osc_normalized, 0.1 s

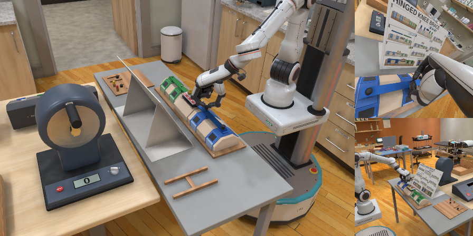R 547 92 109, 3 1 -100, 82 -57 1, 0, tips 24 51 155, 26 81 157, 10 63 92, -14 60 82, -31 59 74. Base. Camera 1107 1013 825, -34 -73 -59, -91 41 2

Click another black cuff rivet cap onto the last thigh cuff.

[0.004, -0.003, -0.010, 0.000, 0.000, 0.000, 1.00, 0.000, 0.000, 0.000, 0.000, 0.000, 0.000, 0.000, 0.000, 0.000, 0.000, 0.000, 0.000, 0.000, 0.000, 0.000, 0.000, 0.000, 0.000]
